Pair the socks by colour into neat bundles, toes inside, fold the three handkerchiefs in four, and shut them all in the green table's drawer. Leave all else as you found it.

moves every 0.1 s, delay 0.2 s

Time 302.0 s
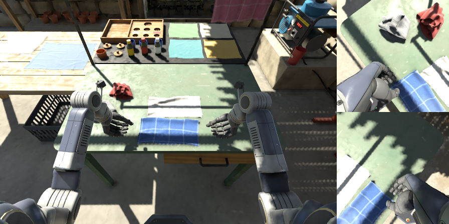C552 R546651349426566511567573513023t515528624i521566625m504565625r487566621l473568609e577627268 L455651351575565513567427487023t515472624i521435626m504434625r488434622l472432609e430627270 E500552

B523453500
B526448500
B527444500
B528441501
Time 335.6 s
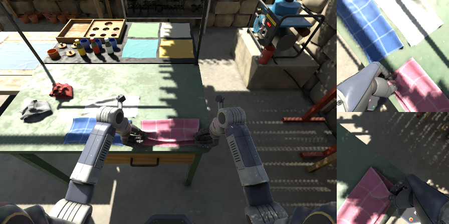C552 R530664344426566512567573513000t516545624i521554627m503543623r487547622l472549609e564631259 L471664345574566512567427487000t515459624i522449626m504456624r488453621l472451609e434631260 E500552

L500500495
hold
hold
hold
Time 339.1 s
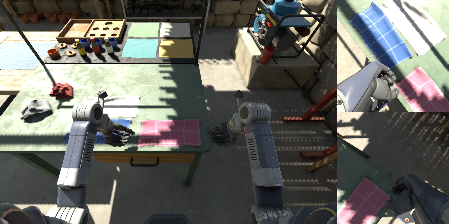C552 R545654341426566512567573513023t515528624i521566625m504566625r488566622l473568609e567631259 L457655341574566512567427487022t515472624i521435625m504435625r487434621l472432609e432631259 E500552

R500499499
hold
hold
hold
Le504501502
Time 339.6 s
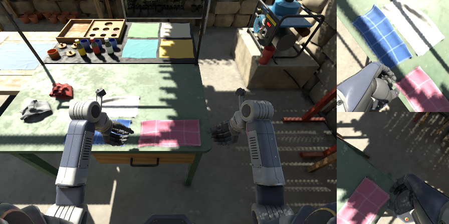C552 R545652341426566512567573513023t515528624i521566625m504566625r488566622l473568609e567631260 L456652341574566512567427487022t515472624i521435625m504435625r487434621l472432609e432631259 E500552

Le508501502
L500500497501501501500t500506500i500494500m500494500r500494500l501494500
L500499494503503503500
L500499492505505504500
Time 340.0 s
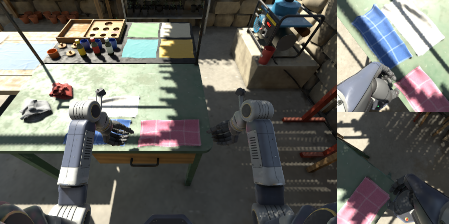C552 R545652341426566512567573513023t515528624i521566625m504566625r488566622l473568609e568631260 L456652341574566512567427487022t515472624i521434625m504435625r487434621l472432609e434631259 E500552

L501499490506506504500l500498500
L501499489507507505500
L501499489507508506500
L501499488508509506500
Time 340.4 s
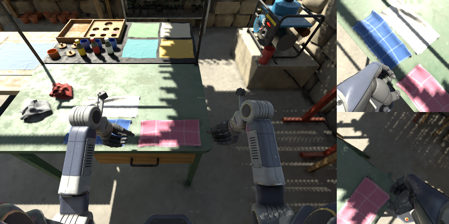C552 R545652341426566512567573513023t515528624i521566625m504566625r488566622l473568609e568631260 L456652338571569511570432476034t515477624i521429625m504429625r487428621l473426609e436632255 E500552

L501499487509509507500
L501499487510509507500
L502499487510510507500
L502499487510510508500
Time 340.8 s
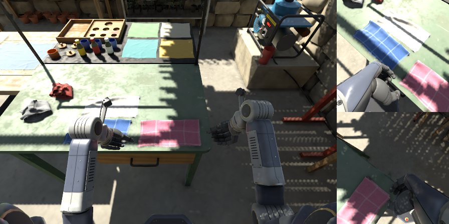C552 R545652341426566512567573513023t515528624i521566625m504566625r488566622l473568609e568631260 L457652332565575512571446456034t515478624i521429625m504429625r487428621l473426609e444634243 E500552

L502500487510511508500
L502500487511511508500
L502499487511511508500
L502499488511511508500
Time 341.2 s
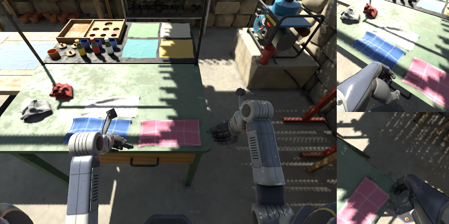C552 R545652341426566512567573513023t515528624i521566625m504566625r488566622l473568609e567631260 L457652327558580513569461439034t515478624i521429625m504429625r487428621l473426609e450633234 E500552

L502500489512512508500
L503503489512512509500
L504506490512511509500
L504509490512511508500
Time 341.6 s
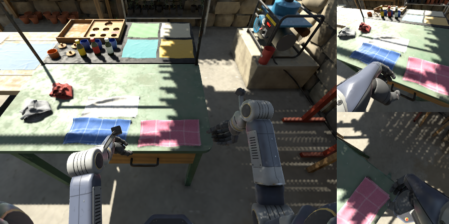C552 R545652341426566512567573513023t515528624i521566625m504566625r488566622l473568609e567630260 L458653322549585519558484420034t515478624i521429625m504429625r487428621l473426609e462627217 E500552

L505512490511512508500
L505515491511512508500
L505517491511511508500
L504519491511511508500
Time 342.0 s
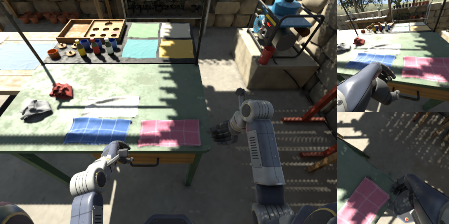C552 R545652341426566512567573513023t515528624i521566625m504566625r488566622l473568609e567630260 L460658319542587526543506410034t515478624i521429625m504429625r487428621l473426609e463621205 E500552

L505520492511510508500
L505520493510510507500
L505521494510510507500
L505521495509509507500
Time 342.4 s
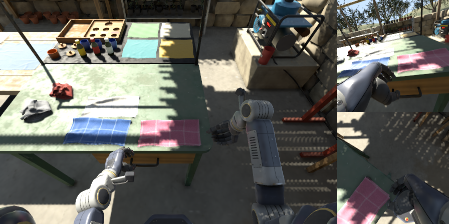C552 R545652341426566512567573513023t515528624i521566625m504566625r488566622l473568609e567630260 L462667316536587533526525407034t515478624i521429625m504429625r487428621l473426609e453618198 E500552

L504520495508508506500
L504518495508507506500
L504517496508507505500
L504516497507507505500
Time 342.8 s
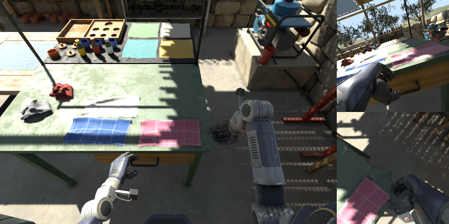C552 R545652341426566512567573513023t515528624i521566625m504566625r488566622l473568609e568630260 L464675314533586539513537408034t515478624i521429625m504429625r487428621l473426609e438617197 E500552

L504514497505506504500
L503509498504504503500
L502504499
hold
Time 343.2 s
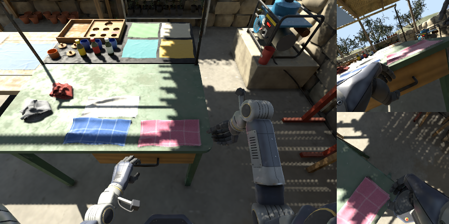C552 R545652341426566512567573513023t515528624i521566625m504566625r488566622l473568609e568630260 L466682314531584545500547412034t515478624i521429625m504429625r487428621l473426609e421618204 E500552

hold
hold
L502503501t500498500i500501500r500502500l500502500
L504507503t501492499i500504499m500502500
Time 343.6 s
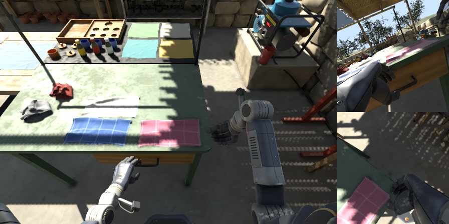C552 R545652341426566512567573513023t515528624i521566625m504566625r488566622l473568609e568630260 L466682314531584545500547412034t515478624i521429625m504429625r487428621l473426609e421618204 E500552

L505511504t500497500i500502500m500501500
L506513505t501491498i500505499m500503499
L506515507t500501500i500500501m500501500
L506515508t500503501
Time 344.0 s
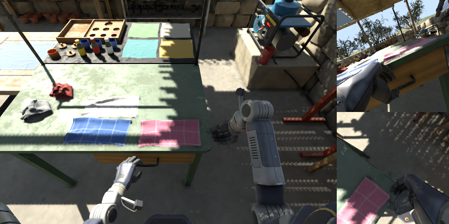C552 R545652341426566512567573513023t515528624i521566625m504566625r488566622l473568609e568630260 L468687316531584545500547412026t515472623i521432625m504430625r487430621l473428609e423620208 E500552

L506515507i500498501
L506515507
L506515507
L506513507
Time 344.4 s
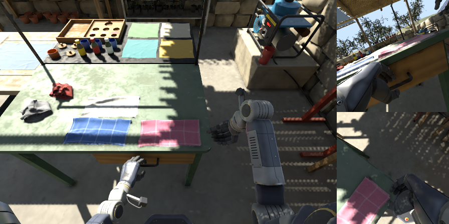C552 R545652341426566512567573513023t515528624i521566625m504566625r488566622l473568609e568630260 L470693319531584545500547412029t515475624i521431626m504431625r487430621l473428609e424623212 E500552

L504511506
L503509504
L501505502
L500501500
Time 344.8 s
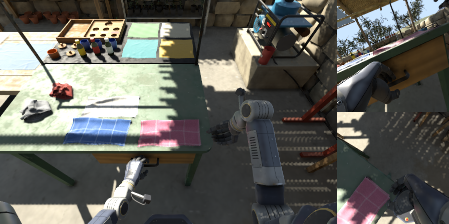C552 R545652341426566512567573513023t515528624i521566625m504566625r488566622l473568609e568630260 L473699322531584545500547412029t515475624i521431626m504431625r487430621l473428609e426627218 E500552

hold
hold
Lt500495500i500506500m500504501r500504500l500505500
hold
Lt500495500i500507500m500505500r500504500l500505500
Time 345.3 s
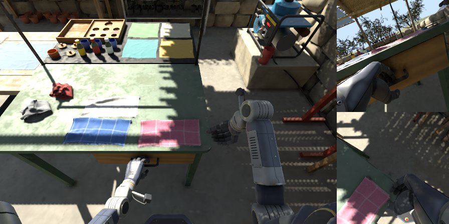C552 R545652341426566512567573513023t515528624i521566625m504566625r488566622l473568609e568631260 L473700323531584545500547412028t515474624i521432626m504431625r487430621l473429609e427627219 E500552

Lt500496500i500507500m500506500r500504500l500505500
Lt500496500i500507500m500506500r500504500l500505500
Lt500496500i500502499m500506500r500504500l500505500
Lt499496500m500506500r500504500l500505500
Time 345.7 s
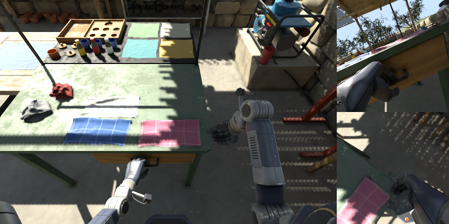C552 R545652341426566512567573513023t515528624i521566625m504566625r488566622l473568609e568630260 L473700323531584545500547412016t516469624i521439626m504438626r487435621l472435609e427627219 E500552

Lt499496500m500506500r500504500l500505500
Lt500495500m500506500r500504500l500505500
L500499499t500495500m500506499r500504500l500499500
Lt500495500i500501500m500502499r500504500
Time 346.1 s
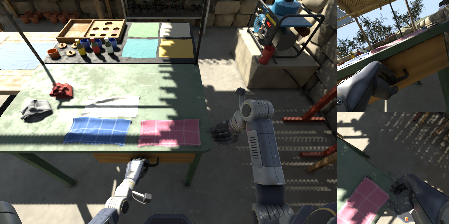C552 R545652341426566512567573513023t515528624i521566625m504566625r488566622l473568609e568630260 L473700323531584545500547412008t515464624i521439626m504445626r487440621l472440609e427627219 E500552

Lt500495500r500504500
Lt501494498i500504499m501504499r500506500l501501500
Lt502482492i500511496m501508497
Lt504472484i499518493m501512494
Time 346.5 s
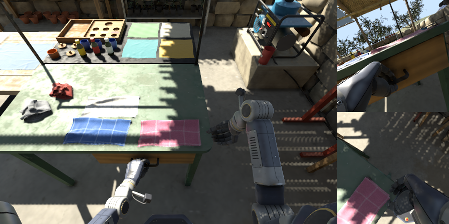C552 R545652341426566512567573513023t515528624i521566625m504566625r488566622l473568609e568631260 L473700323531584545500547412002t515459625i521439626m504446626r487446621l472439609e427627219 E500552

Lt504470483i499519492r501505498l500503499
Lt503473485i499519492m501511494r501505498
Lm501509495l500503499
Lr500502499
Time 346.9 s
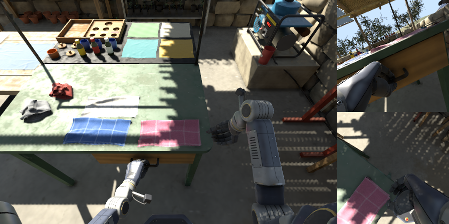C552 R545652341426566512567573513023t515528624i521566625m504566625r488566622l473568609e568630259 L473701322531584544500546411000t516453622i521441625m504450625r488450621l473441609e427627219 E500552

hold
hold
L500496495
L500498489
L500498484
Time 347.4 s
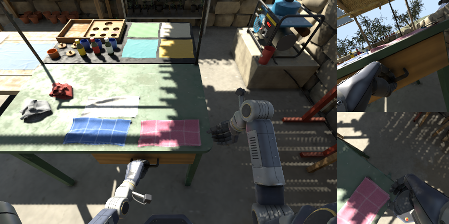C552 R545652341426566512567573513023t515528624i521566625m504566625r488566622l473568609e568630259 L473701322531584544500546411000t517454622i521442625m506451624r488451620l472442609e427627219 E500552

L500497481t501477487m499508496l502502500
L500497479
L500497477
L500497475
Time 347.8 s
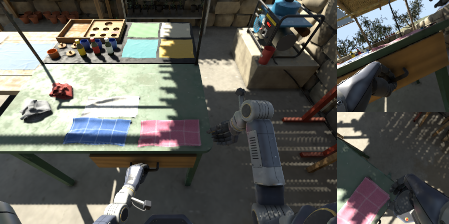C552 R545652341426566512567573513023t515528624i521566625m504566625r488566622l473568609e568631260 L473701315531584544500547411000t516453622i521442624m505452624r488451620l473442609e425625215 E500552

L500497474
L500497473
L500497472e492490487
L500497472e492490488
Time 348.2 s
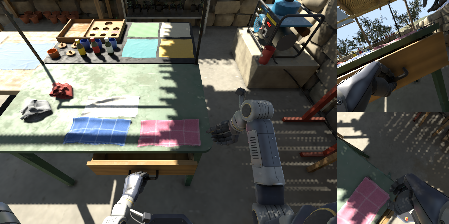C552 R545652341426566512567573513023t515528624i521566625m504566625r488566622l473568609e568630260 L473701305531584544500547412000t516453621i521443624m505452624r488451620l473443609e423621209 E500552

L500497472t501478489m500506497r501502499e494490488
L500497472e495490488
L500497472e496490488
L500497474e496490489
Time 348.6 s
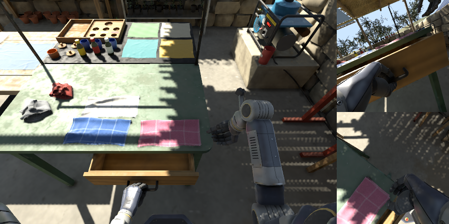C552 R545652341426566512567573513023t515528624i521566625m504566625r488566622l473568609e568630260 L473701294531584544500547412000t516453621i521443624m504452624r488452620l473443609e421618205 E500552

L500497475i499517493r500501500l500502499e496491491
L500497477
L500497479
L500497482
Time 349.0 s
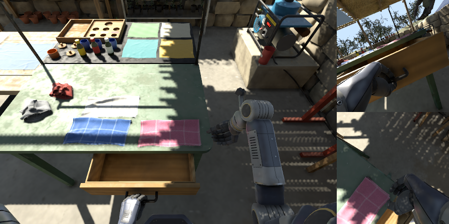C552 R545652341426566512567573513023t515528624i521566625m504566625r488566622l473568609e568630260 L473701282531584544500547412000t516453622i521443624m504453624r488452620l473443609e419614200 E500552

L500497485
L500497491
L500497496
hold
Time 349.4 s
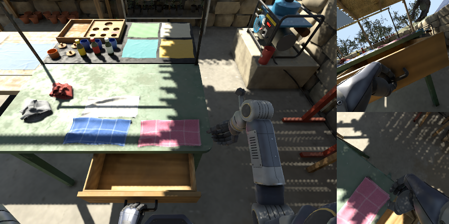C552 R545652341426566512567573513023t515528624i521566625m504566625r488566622l473568609e568630260 L473701275531584544500547412000t516453622i522443624m504453624r488452620l473444608e419612199 E500552

hold
L500497491
L500498484
L500498478
L500498475
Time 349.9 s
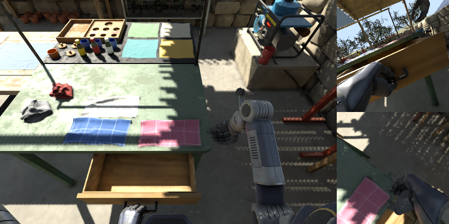C552 R545652341426566512567573513023t515528624i521566625m504566625r488566622l473568609e568630260 L473701273531584545500547412000t516453622i522443624m504453624r488452620l473444608e419611197 E500552

L500498473
L500499473
L500499477
L500499481m501504498
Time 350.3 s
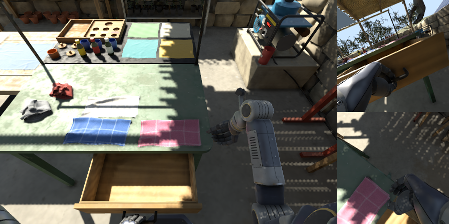C552 R545652341426566512567573513023t515528624i521566625m504566625r488566622l473568609e568630260 L473701265531584545500547412000t516453622i522443624m504453624r488452620l473444608e419609195 E500552

L500499488
hold
hold
hold
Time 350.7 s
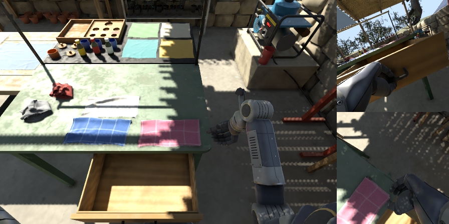C552 R545652342426566512567573513023t515528624i521566625m504566625r488566622l473568609e568630260 L473702257531584545500547412000t516453622i522444624m505453624r488452620l473444608e419608194 E500552

L500498497
L500498495
L500498492
L500498491e497498500
L500498491
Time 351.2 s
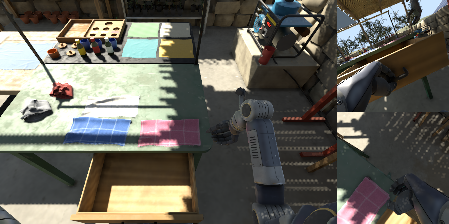C552 R545652341426566512567573513023t515528624i521566625m504566625r488566622l473568609e568630260 L473702256531584545500547412000t516453622i522443624m505453624r488452620l473444608e419607193 E500552

L500498492t501479489i498517492m500505497r500502499
L500498492
L500498493
hold
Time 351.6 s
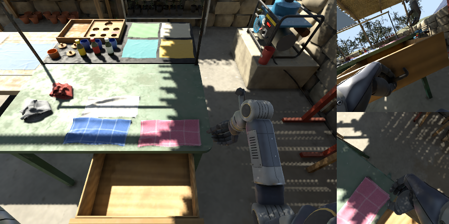C552 R545652341426566512567573513023t515528624i521566625m504566625r488566622l473568609e568630260 L473702253531584545500547412000t516453622i521444624m505453624r488453620l473444608e419607193 E500552

hold
hold
L500498495
L500498492
L500498490
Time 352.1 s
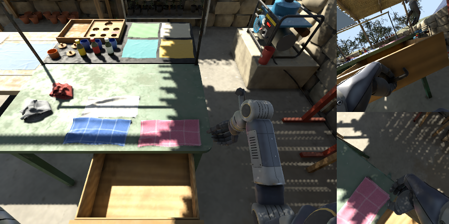C552 R545652341426566512567573513023t515528624i521566625m504566625r488566622l473568609e568630260 L473702252531584545500547412000t516453622i521444624m505453624r488453620l473444608e419607193 E500552

L500498490
L500498490
L500498492
L500498495
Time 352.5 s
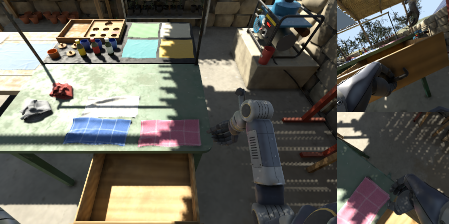C552 R545652341426566512567573513023t515528624i521566625m504566625r488566622l473568609e568630260 L473702249531584545500547412000t516453622i521444624m505453624r488453620l473444608e419606192 E500552

L500498497
hold
Lt501480490m500504498l501502499
Lt501485493i499513495m500503499r500501500
Lt500495498i500505499m500501500l500501500
Lt500501500i500499500m500499500r500499500l500499500
Lt500502500i500498500m500498500r500498500l500497500
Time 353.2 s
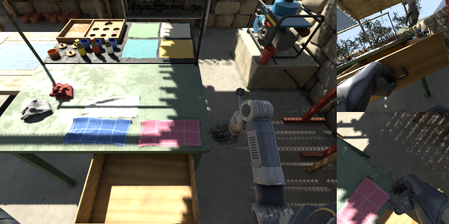C552 R545652341426566512567573513023t515528624i521566625m504566625r488566622l473568609e568630260 L473702248531584545500547412000t516454623i522443625m504452625r488453620l473444608e419606192 E500552

Lt500503500i500497500m500496500r500496500l500497500
Lt500504500i500496500m500495500r500496500l500497500
Lt499517501i500487500m500479503r500485501l500489501
Lt499518501i499485500m500485500l500489501
Lt499515501i499490500m500488500l500489501
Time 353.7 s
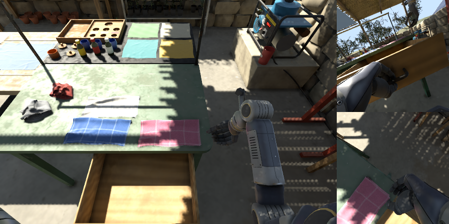C552 R545652342426566512567573513023t515528624i521566625m504566625r488566622l473568609e568630260 L473701248531584545500547412005t516460623i522437625m504444625r488446620l473439608e419606192 E500552

Li500499500m500495499r500491501l500495500
Lt500503501i500504500
hold
hold
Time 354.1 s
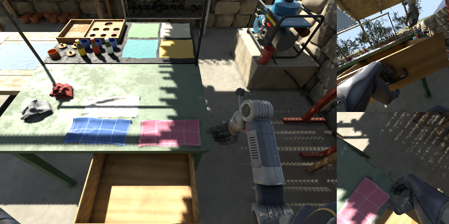C552 R545652342426566512567573513023t515528624i521566625m504566625r488566622l473568609e568630260 L473701248531584545500547412030t515475624i521428625m504432625r488432622l473428609e419606192 E500552

hold
hold
Lm500498501
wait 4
L500500501
hold
Lm499497500
hold
hold
L496494495t500502500i500498500m500494500r500498500l500498500
L493487490
L492482486m500497500
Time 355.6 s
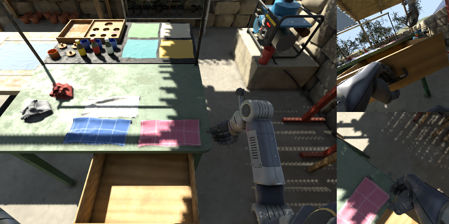C552 R545652342426566512567573513023t515528624i521566625m504566625r488566622l473568609e568630260 L473701248531584545500547412030t515476625i521430625m504431625r488430622l473428609e418605192 E500552

L492480487m500501500
L493477490m500502500
L493473494501500500500
L492467499503500500500m500501500e486477494
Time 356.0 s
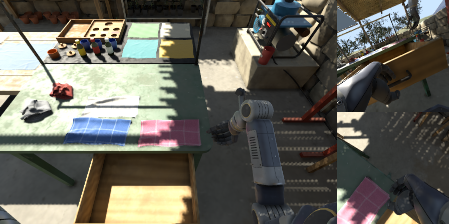C552 R545652342426566512567573513023t515528624i521566625m504566625r488566622l473568609e568630260 L469693243531584545500547412035t515477625i521428625m504427625r488429622l473426609e414596187 E500552

L493464504505500500500e485476496
L494466508506500500500e488480498
L496471512505500500500e487487503
L498480520503500500500e488495506
